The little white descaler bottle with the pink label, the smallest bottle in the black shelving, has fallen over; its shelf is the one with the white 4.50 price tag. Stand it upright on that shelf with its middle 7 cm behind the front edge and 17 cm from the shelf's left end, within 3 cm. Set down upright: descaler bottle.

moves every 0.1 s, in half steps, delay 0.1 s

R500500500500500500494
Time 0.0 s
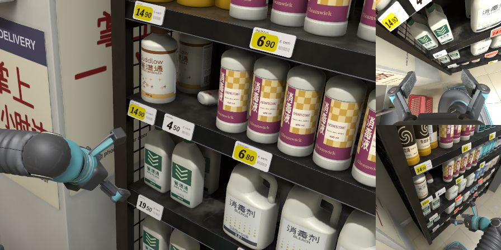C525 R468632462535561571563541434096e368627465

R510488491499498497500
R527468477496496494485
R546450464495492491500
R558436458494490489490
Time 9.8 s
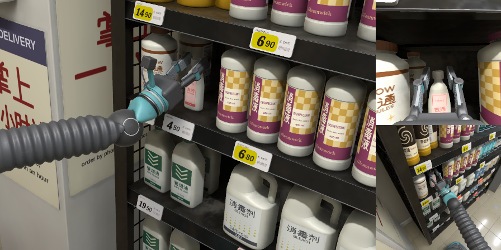C525 R510581507562456565573501431046e392614419

hold
R498500499498500499503
R490500489497500501500
R475500476496500505507
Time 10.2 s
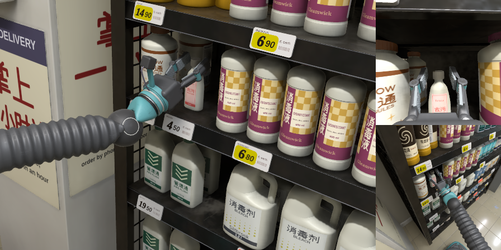C525 R510581506562457566573500431049e391614419

R453500462492500509500
R435500454488500512506
R427500453486500511500
R429500458486500511500
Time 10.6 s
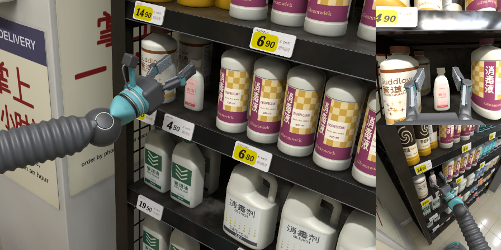C525 R497581497564467569573500432062e377621413

R442500468489500510500
R457502479492500508500
R478502490496500505500
R493500497
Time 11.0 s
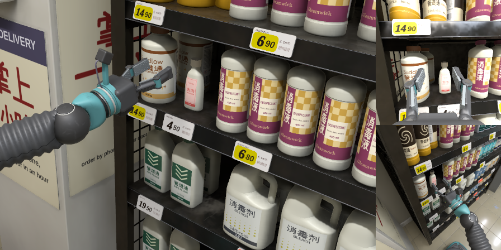C525 R488581492566474570573500432062e368627410

hold
hold
hold
hold
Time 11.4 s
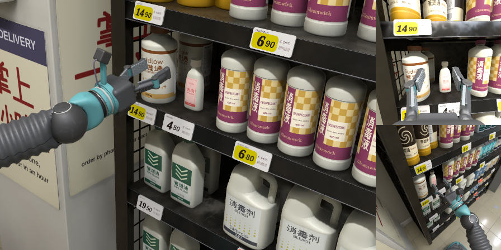C525 R488581492566475571573500432062e368627410

hold
hold
hold
hold
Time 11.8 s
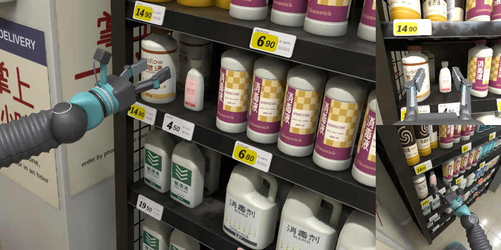C525 R488581492566475571573500432062e368627410

hold
hold
hold
hold
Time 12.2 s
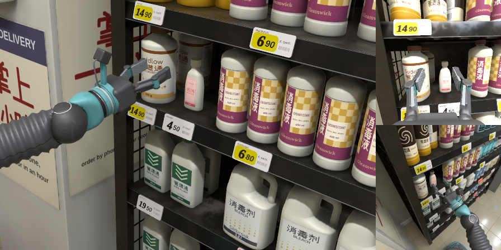C525 R488581492566475571573500432062e368627410

done
